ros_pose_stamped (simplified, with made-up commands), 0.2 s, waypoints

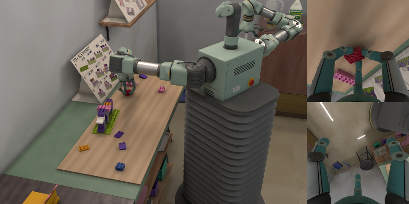R 261 -429 238, 0 0 -100, 37 93 0, 142, tips 0 -82 147, 71 41 147, -71 41 147. L 564 247 32, 0 0 -100, -14 99 0, 27, tips 0 19 144, 21 -9 145, -21 -9 145. Base. Camera -963 1225 1056, 68 -52 -52, -62 -78 -3
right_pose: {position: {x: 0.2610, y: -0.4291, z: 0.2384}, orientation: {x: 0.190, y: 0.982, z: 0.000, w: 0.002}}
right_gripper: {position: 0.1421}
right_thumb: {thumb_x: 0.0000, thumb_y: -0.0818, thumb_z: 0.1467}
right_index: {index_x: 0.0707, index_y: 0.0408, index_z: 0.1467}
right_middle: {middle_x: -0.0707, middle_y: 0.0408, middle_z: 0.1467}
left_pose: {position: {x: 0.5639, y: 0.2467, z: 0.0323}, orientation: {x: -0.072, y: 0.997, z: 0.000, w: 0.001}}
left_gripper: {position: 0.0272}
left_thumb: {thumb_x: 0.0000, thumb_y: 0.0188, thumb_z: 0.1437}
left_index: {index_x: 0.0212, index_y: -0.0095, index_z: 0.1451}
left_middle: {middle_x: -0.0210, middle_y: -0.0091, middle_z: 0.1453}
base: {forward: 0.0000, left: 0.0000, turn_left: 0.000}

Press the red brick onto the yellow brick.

right_pose: {position: {x: 0.2612, y: -0.4289, z: 0.2385}, orientation: {x: 0.190, y: 0.982, z: 0.000, w: 0.002}}
left_pose: {position: {x: 0.5642, y: 0.2472, z: 0.0326}, orientation: {x: -0.077, y: 0.997, z: 0.000, w: 0.001}}
left_gripper: {position: 0.0134}
left_thumb: {thumb_x: 0.0000, thumb_y: 0.0119, thumb_z: 0.1407}
left_index: {index_x: 0.0033, index_y: -0.0025, index_z: 0.1367}
left_middle: {middle_x: -0.0030, middle_y: -0.0015, middle_z: 0.1368}
base: {forward: 0.0001, left: 0.0001, turn_left: 0.000}
